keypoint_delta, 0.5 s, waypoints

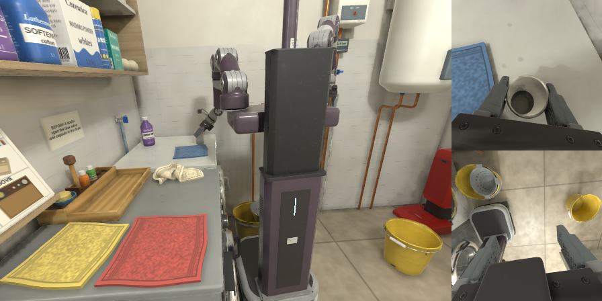R 612 210 1270, 0 100 0, 99 0 14, 94. L -199 345 1309, -67 71 21, 30 1 95, 56. Base. Camera 416, -1 34 94, 100 4 0

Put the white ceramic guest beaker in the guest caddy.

R500500500 L457464454481499468507499482 B500500500
